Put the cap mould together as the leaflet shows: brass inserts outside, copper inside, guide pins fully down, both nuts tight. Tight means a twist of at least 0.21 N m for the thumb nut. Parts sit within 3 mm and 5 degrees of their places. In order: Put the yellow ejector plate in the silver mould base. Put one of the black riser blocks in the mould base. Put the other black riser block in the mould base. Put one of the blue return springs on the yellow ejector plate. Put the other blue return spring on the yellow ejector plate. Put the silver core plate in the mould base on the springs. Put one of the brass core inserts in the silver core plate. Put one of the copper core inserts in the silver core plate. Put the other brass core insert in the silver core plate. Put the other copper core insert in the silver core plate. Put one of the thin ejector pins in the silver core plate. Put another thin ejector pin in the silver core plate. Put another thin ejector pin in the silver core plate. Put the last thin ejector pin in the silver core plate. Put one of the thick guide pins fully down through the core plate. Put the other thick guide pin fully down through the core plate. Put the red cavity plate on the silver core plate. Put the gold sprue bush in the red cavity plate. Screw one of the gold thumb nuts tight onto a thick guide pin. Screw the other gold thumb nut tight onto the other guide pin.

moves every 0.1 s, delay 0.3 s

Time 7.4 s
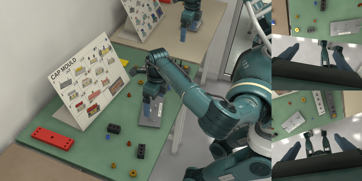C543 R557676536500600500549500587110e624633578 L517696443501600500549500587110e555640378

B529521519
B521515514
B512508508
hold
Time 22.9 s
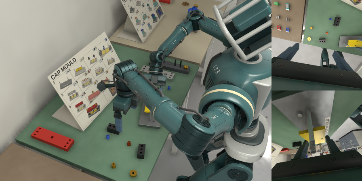C543 R521745499488571431599501483056e580685588 L494696428501600500540500592110e536640365

R500505499
hold
hold
hold
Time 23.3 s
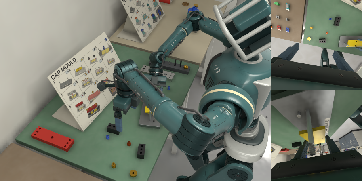C543 R521746498488571431599501484056e579686588 L494695428501600500540500592110e536640365

R500500499499500500500
R500497500
R500496501
R500497501500500500500
hold
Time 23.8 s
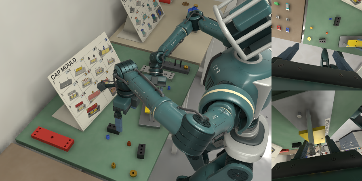C543 R521746498488572431599501484056e579685587 L494696428501600500540500592110e536640365

hold
R501502500
R501504500499500500500
R501505500
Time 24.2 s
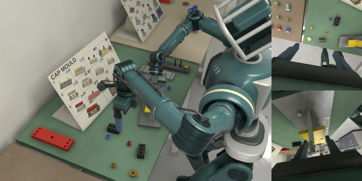C543 R521745498488571431599501484056e579685588 L494696428501600500540500592110e536640365

R500504500
R500505500
hold
hold
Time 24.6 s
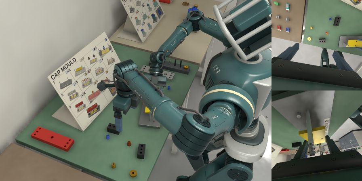C543 R521746498488571431599501484056e580686588 L494696428501600500540500592110e536640365

R502494500e501495501
R505485499499500500500
R512480498
R522483496
R531490495
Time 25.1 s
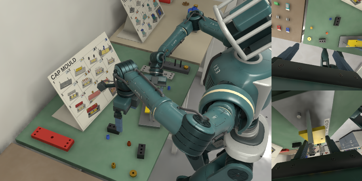C543 R522746498488571431599501484056e580685588 L494696428501600500540500592110e536640365

R535496493
R530502494
R519506496
R508505499
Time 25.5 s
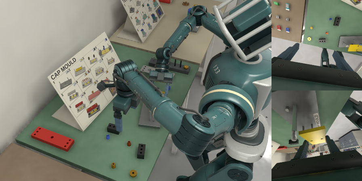C543 R530739497488571431599501483056e584679591 L494696428501600500540500592110e536640365

hold
hold
R500500500
R499500500
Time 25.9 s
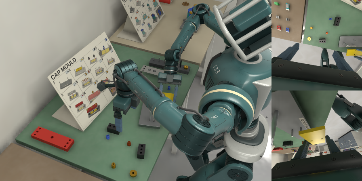C543 R538741495488571431599501484056e587678592 L494696428501600500540500592110e536640365

R493497501
R484494503
R469494505
R460498506
R465505505
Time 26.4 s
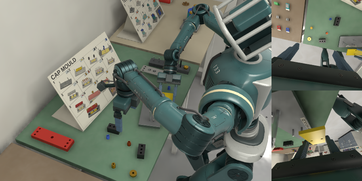C543 R537740496488571431599501484056e586678592 L494696428501600500540500592110e536640365

R476511504e488508492
R489515502
R496516501
R500513500
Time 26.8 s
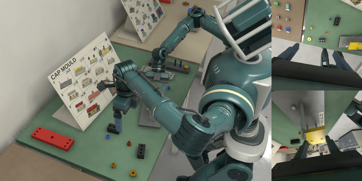C543 R523740498488571431599500484056e581682589 L494696428501600500540500592110e536640365

R500510500
R500506500
hold
hold
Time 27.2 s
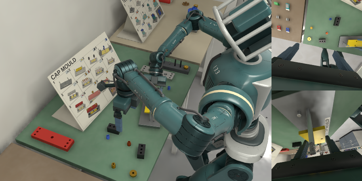C543 R521746498488571431599501483056e579685587 L494695428501600500540500592110e536641365

hold
R500501500
R500497500500500500500
hold
R500497500
hold
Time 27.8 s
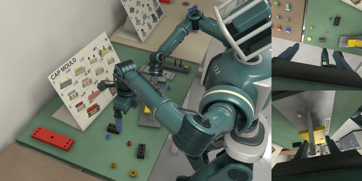C543 R521746498488572431599501483056e579685587 L494696428501600500540500592110e536641365

hold
R502501500499500500500
R503503499
R503505499499499500500
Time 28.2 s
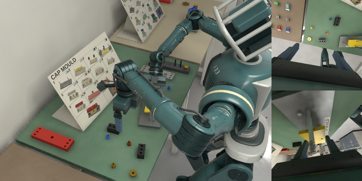C543 R521745498488572431599501483056e579684587 L494696428501600500540500592110e536641365

R501505499
hold
hold
R500500500499500500500
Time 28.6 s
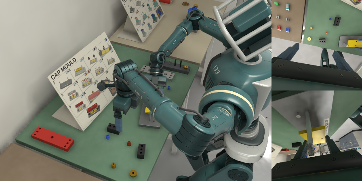C543 R522746498488571431599501484056e579685588 L494696428501600500540500592110e536641365

R500497500500500500500
R500496500
hold
hold
hold
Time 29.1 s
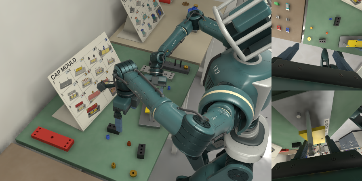C543 R522746498488572431599501484056e579685588 L494696428501600500540500592110e536641365

R499501499499500500500
R499503497
R499505498499500500500
R500506499499500500500
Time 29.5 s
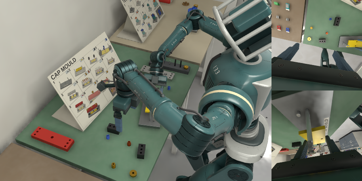C543 R522745498488572431599501484056e579684588 L494696428501600500540500592110e536641365

hold
hold
hold
hold
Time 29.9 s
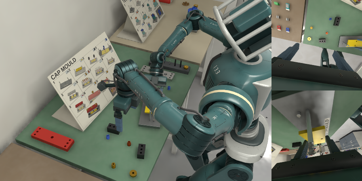C543 R521746498487572432599502483056e579685587 L494695428500600500540500592110e536641365

R502495498
R505485498499500500500
R513480498
R524483497e511483508
R533491495e515486510
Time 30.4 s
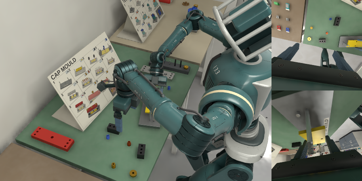C543 R522745498488571431599501484056e579684588 L494696428501600500540500592110e536641365

R536496494499499499500e514491508
R529503495e511496507
R518505497
R507504499499500500500
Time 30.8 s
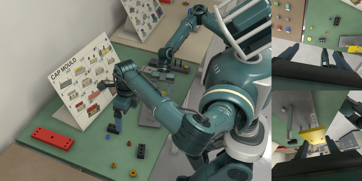C543 R532739496487572431599502483056e584679590 L494695428501600500540500592110e536640365

hold
hold
hold
R493493502
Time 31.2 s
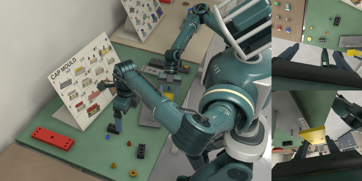C543 R539741495488571430599501484056e587678592 L494696428501600500540500592110e536640365

R484485503
R471479505
R463479506501500500500
R467489506
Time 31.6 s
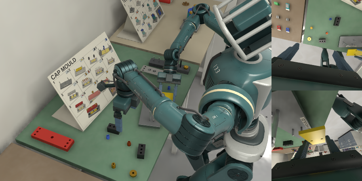C543 R537739496488571430599501484056e587678592 L494696428501600500540500592110e536640365

R476503505
R487521503
R494532501
R499530500
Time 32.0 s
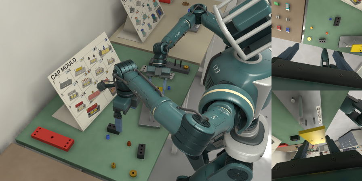C543 R524733498489571431599500484056e582677590 L494696428501600500540500592110e536640365

R500521500e498509498
R500512501e498504498
R500509500e498501499
R500505500e500503500
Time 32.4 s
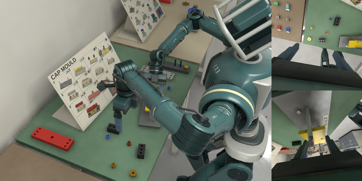C543 R521744499488571431599501484056e580684588 L494696428501600500540500592110e536640365

Re500503500
hold
hold
R500501500
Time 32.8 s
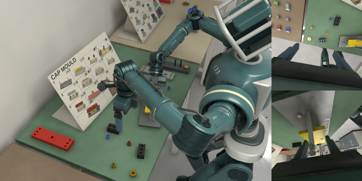C543 R521746499488571431599501484056e579684588 L494695428501600500540500592110e536641365

R500497500
R500496500
hold
hold
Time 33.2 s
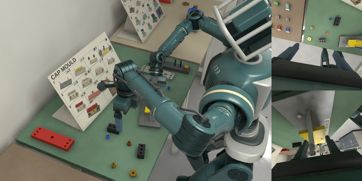C543 R521746499488571431599501484056e579684588 L494696428501600500540500592110e536641365

hold
R500485500
R499471500
R496463500
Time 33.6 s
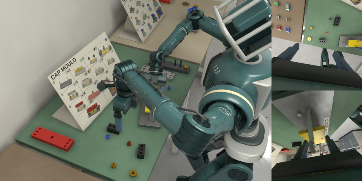C543 R521745499488571431599501484056e579684588 L494696428501600500540500592110e536641365

R491467499
R479478497
R468495495
R462515495
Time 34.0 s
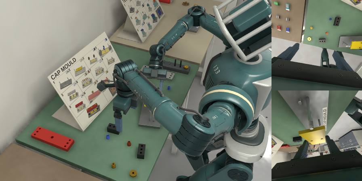C543 R520734499488571431599501484056e580679588 L494696428501600500540500592110e536640365

R462530495
R463540496
R465543496
R470539497e481524474
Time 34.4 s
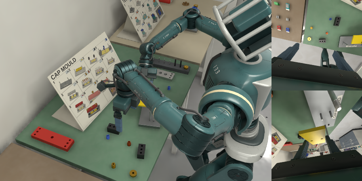C543 R507734497489571431599500484056e573680583 L494696428501600500540500592110e536640365

R477530497
R487516499
hold
hold
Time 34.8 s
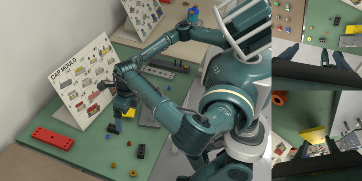C543 R494750495489571430599500484056e564692572 L494696428501600500540500592110e536640365

R500500500
hold
R500501500
R501505500
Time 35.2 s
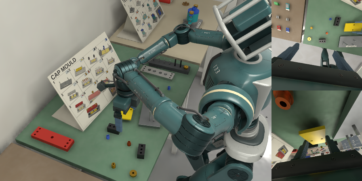C543 R492753495488571431599501484056e562694569 L494696428501600500540500592110e536640365

R500510500
R500510500
R500507500499500500500
R500504500
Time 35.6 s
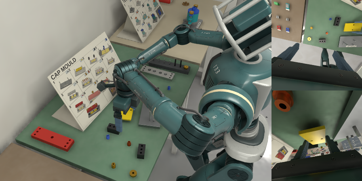C543 R492754495488571431599501484056e562695569 L494696428501600500540500592110e536640365

R500504500
hold
hold
R500501501500500500514
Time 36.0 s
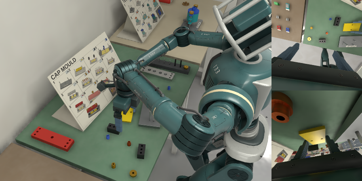C543 R491757495488570430599500484056e562697568 L494696428501600500540500592110e536640365

hold
hold
hold
hold
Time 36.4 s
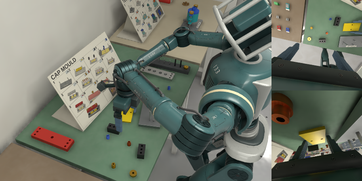C543 R491758495488570430599501484066e562698568 L494696428501600500540500592110e536640365

hold
L500485500
L500471500
L500464500
L500468500
L500480500
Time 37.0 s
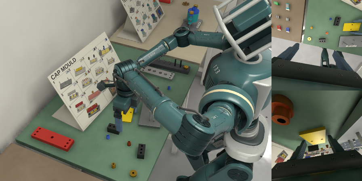C543 R491758495488570430599500484070e562698568 L494694428501600500540500592110e536640366

hold
L500500500
hold
L500500500
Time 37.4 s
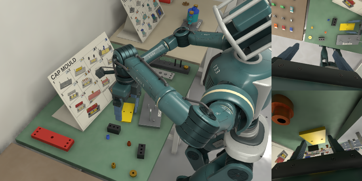C543 R491758495488570430599501484070e562698568 L494681428500600500540500592110e538635368

hold
L500500498
L500499495501499500500
L500498492501498500500
L500498490501498501500e507502494
L500498489501498501500e509502493
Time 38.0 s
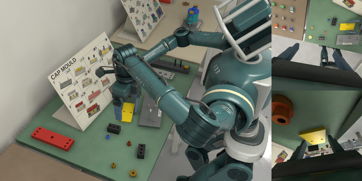C543 R491758495488570430599501484070e562698568 L494681428501600500540500592110e538635368

L501498487502497500500e509504491
L501498485503497500500e510506489
L501498483503497500500e511507488
L502499482503497500500e512508488
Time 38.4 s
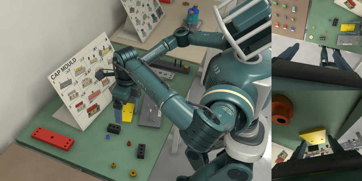C543 R491758495488570430599501484070e562698568 L494680424500600502538499593110e541636365

L502500481504497500500e512511487
L503501481505497500500e512513486
L503502482505497499500e511515486
L504503483505498499500e511516487
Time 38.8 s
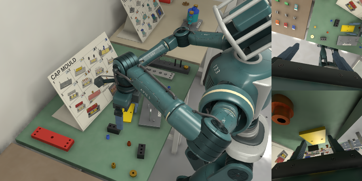C543 R491758495488570430599501484070e562698568 L494679417500600506533494594110e545640360

L504505484506499499500e510519487
L505506486507499499500e509521487
L505508488507500499500e507522488
L504509491507501498500
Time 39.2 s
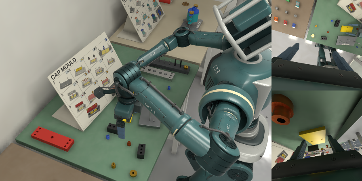C543 R491758495488570430599500484070e562698568 L495680410500599514529487595110e550646354

L503510494507503498500
L503510497507504498500e499525493
L503510501507505498500e496525495
L503510505507506499500e493526497
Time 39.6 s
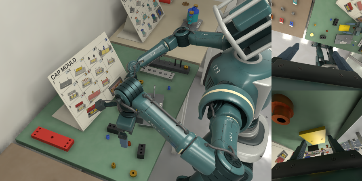C543 R491758495488570430599501484070e562698568 L497683404502597525529476593110e553655349

L502510508506508499500e490524499
L501508511506509499500e487522501
L501507513505510499500e484520503
L501505516504511500500e482518504
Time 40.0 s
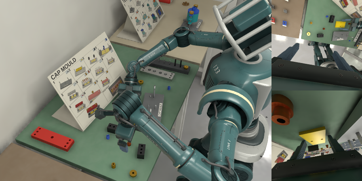C543 R491758495488570430599501484070e562698568 L498687405506594535534465587110e552666346

L500503518504512501500e482513506
L499502519503511501500
L498502519501509500500
Re500500501 L497501519499507500500e478504511
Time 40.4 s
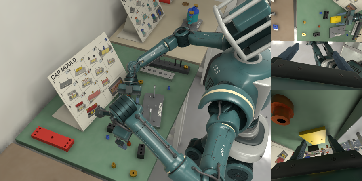C543 R491758495488570430599501484070e562698568 L499690410512591540546459579110e546674348

L495500520497505500500e479499513
Re500499500 L495499520496503500500e480493513
L495499519495503500500e481492514
L495497515494502501500e485489512
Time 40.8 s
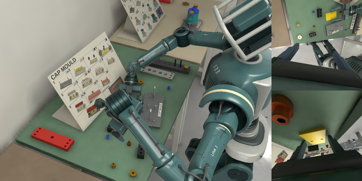C543 R491758495488570430599501484070e562698568 L498691417517590540556457571110e537678352

L495496514493501502500e485488512
L495495512493500503500e488486511
L495495511493500503500e490485510
L495493508493500503500e492482510
